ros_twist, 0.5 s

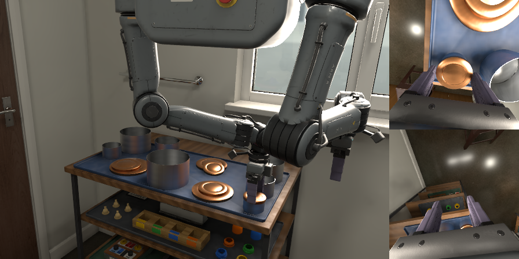R 308 -276 188, -1 0 -100, -100 1 1, 55. L 285 -43 61, 0 -1 -100, 100 1 0, 76. Base. Camera -666 -299 576, 85 44 -29, 47 -88 3

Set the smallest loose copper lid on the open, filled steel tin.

right_twist: {linear: {x: 0.000, y: 0.000, z: 0.000}, angular: {x: 0.00, y: 0.00, z: 0.00}}
right_gripper: {position: 0.055}
left_twist: {linear: {x: 0.000, y: 0.000, z: 0.000}, angular: {x: 0.00, y: 0.00, z: 0.00}}
left_gripper: {position: 0.091}
cmd_vel: {linear: {x: 0.000, y: 0.000}, angular: {z: 0.000}}
